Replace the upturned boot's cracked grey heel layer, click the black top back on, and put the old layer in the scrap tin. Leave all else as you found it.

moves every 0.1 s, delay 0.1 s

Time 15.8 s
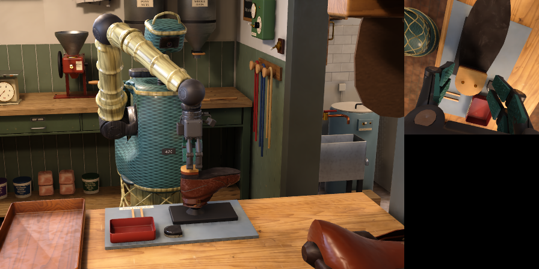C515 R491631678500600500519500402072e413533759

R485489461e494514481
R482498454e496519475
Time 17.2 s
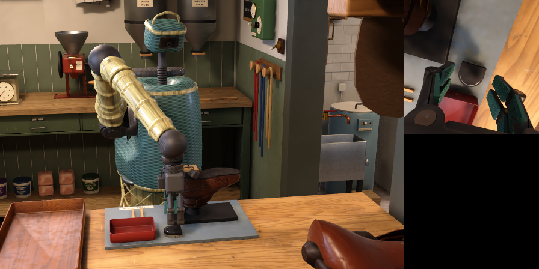C515 R479667646500600500518500402072e414558733

R500500500
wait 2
R501503500
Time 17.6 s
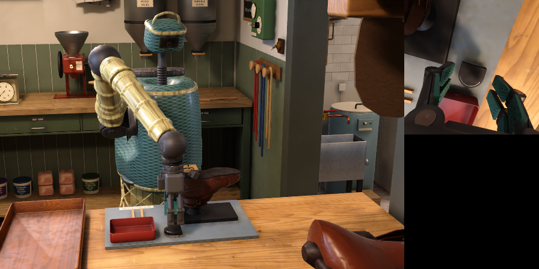C515 R479668646500600500518500402072e414558732

R501508500500500500497
R500514500
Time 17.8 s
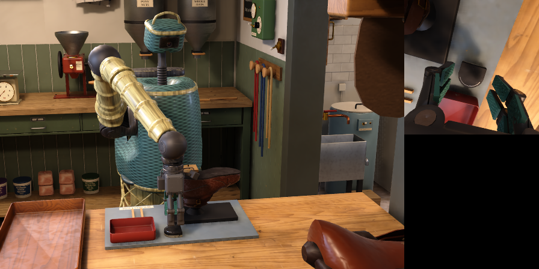C515 R479669646500600500518500402072e414559732

R500518500500500500496
R500515501
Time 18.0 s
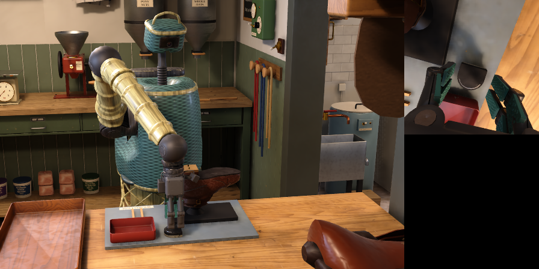C515 R479671646500600500518500402069e414559731

R501510501
R501504500
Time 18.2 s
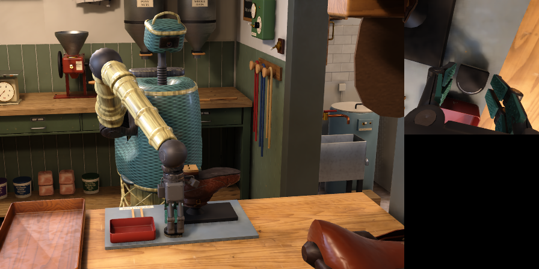C515 R479675646500600500518500402066e415561730

R500502500
hold
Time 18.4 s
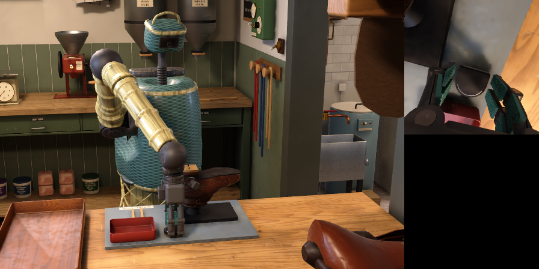C515 R479676646500600500518500402066e416561730

R500500500500500500479
hold
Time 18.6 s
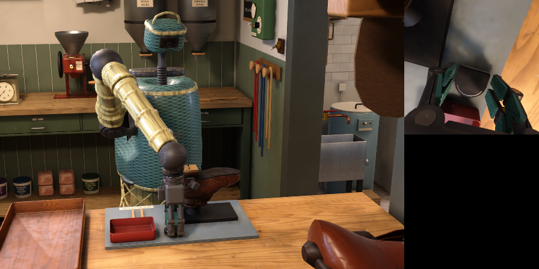C515 R479676646500600500518500402066e416561730

hold
hold
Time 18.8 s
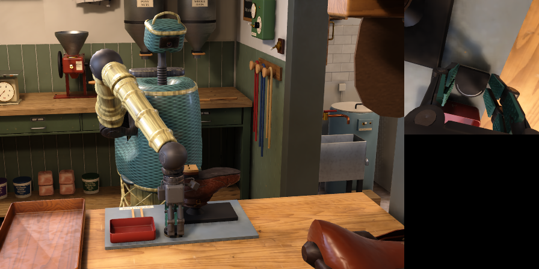C515 R479676646501600500518500402057e416561730

hold
hold
R500492501
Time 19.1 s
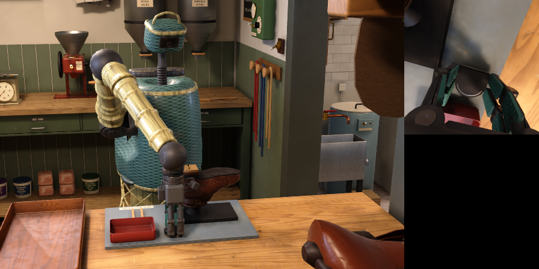C515 R479676646501600500518500402056e416561730

R500482501e496494504
R500467500e494489508
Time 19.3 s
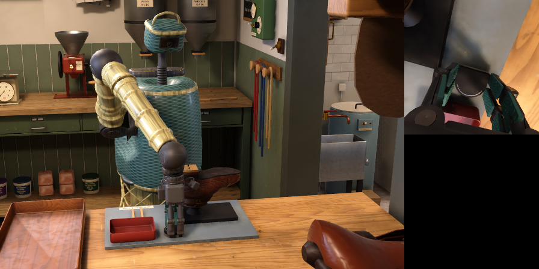C515 R479675646500600500518500402056e415561731

R500456500e495484512
R500449500e495483513
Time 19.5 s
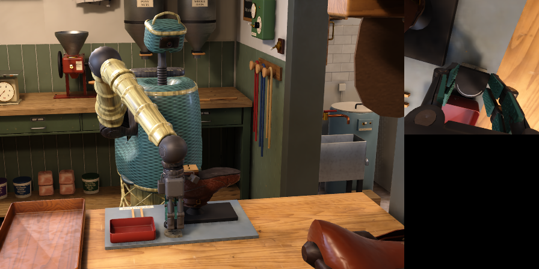C515 R479669646500600500518500402056e414558732

R501447501e496483514
R501448502e497484514
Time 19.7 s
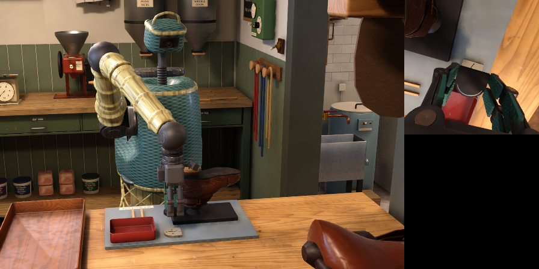C515 R479657646501600500518500402056e413554735

R501449505e497484515
R503453515e496480519
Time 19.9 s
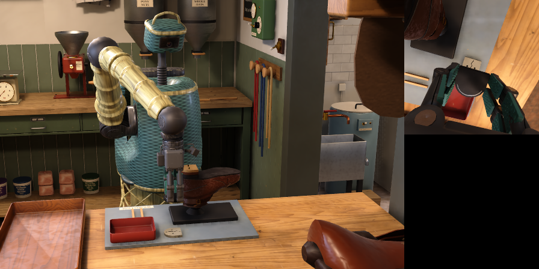C515 R479643646501600500518500402056e411549740

R505459527e495476523
R506472539e494474528
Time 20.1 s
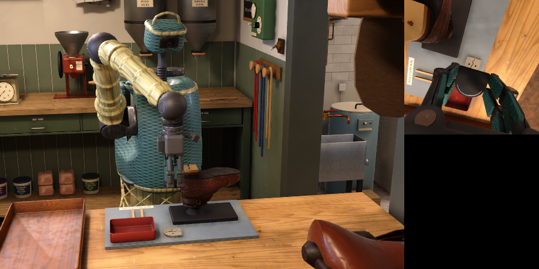C515 R479635649501600500518500402056e411546743

R507485547e493474530
R508494549e493476528
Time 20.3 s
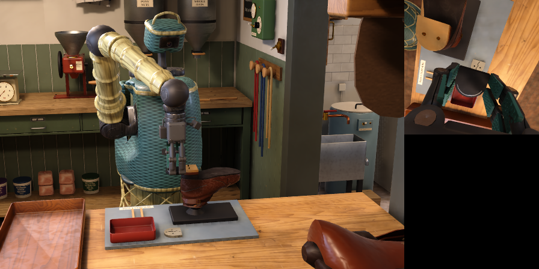C515 R481628660500600499518499402056e409537753

R508499546e494480525
R506501535e497487518
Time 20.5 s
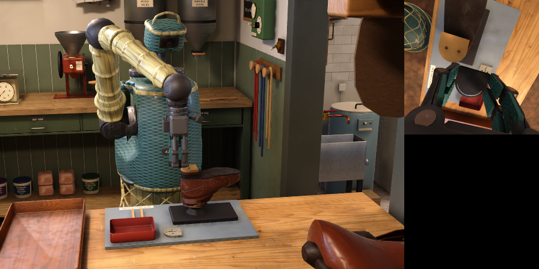C515 R482627668500600499518499402056e408535756

R504502523e498492511
R502501510
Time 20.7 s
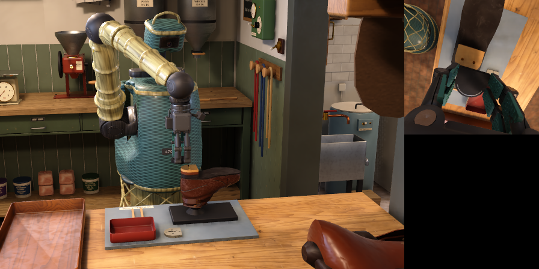C515 R484627677500600499518499402056e407530762

hold
hold
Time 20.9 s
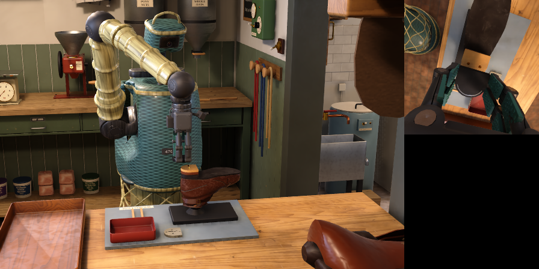C515 R484627679500600500518500402056e407530762

R507503502
R513505503
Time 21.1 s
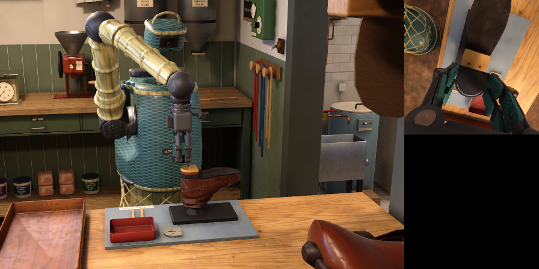C515 R484628679500600500518500402056e407530762

R517508503
R516509503
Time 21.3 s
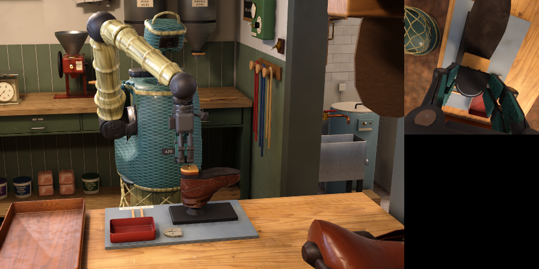C515 R488629679500600500518500402056e411531761

R510508503
R503505501
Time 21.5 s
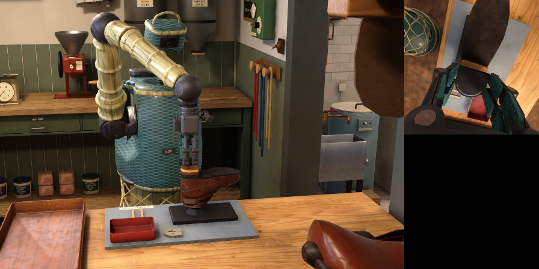C515 R490631680500600500518500402056e412531761

R500504500
R500505500
